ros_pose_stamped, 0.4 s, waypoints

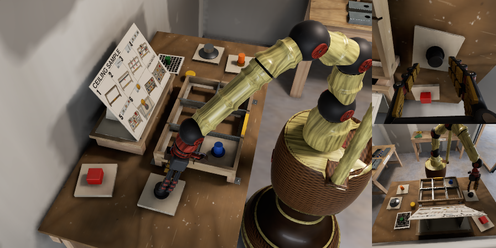R 565 375 931, 33 9 -94, -27 96 0, 68. Base. Camera 281 985 1978, 21 -63 -75, -96 -29 -2
pose: {position: {x: 0.5654, y: 0.3754, z: 0.9308}, orientation: {x: -0.133, y: 0.976, z: 0.023, w: 0.171}}
gripper: {position: 0.0684}
base: {forward: 0.0000, left: 0.0000, turn_left: 0.000}

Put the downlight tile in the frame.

pose: {position: {x: 0.5827, y: 0.3845, z: 0.8725}, orientation: {x: -0.128, y: 0.977, z: 0.021, w: 0.169}}
base: {forward: -0.0001, left: 0.0002, turn_left: 0.000}
